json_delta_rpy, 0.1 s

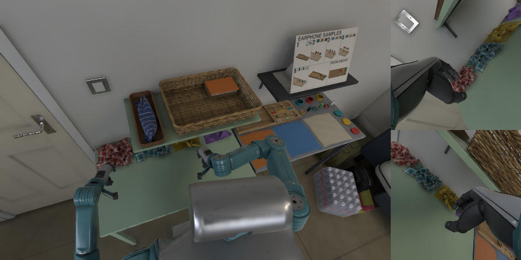R 417 -85 235, 8 1 -100, 100 0 8, 36, tips 15 21 125, 21 72 125, 4 72 125. L 489 344 195, 20 -5 -98, -95 25 -21, 39, tips 15 -20 124, 21 -74 125, 4 -74 125. Base. Camera 43 136 1095, 53 -24 -81, -33 -94 6

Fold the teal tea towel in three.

{"right": {"position": {"x": -0.1, "y": -0.2, "z": -8.5}}, "left": {"position": {"x": -0.1, "y": 0.0, "z": -1.1}}}
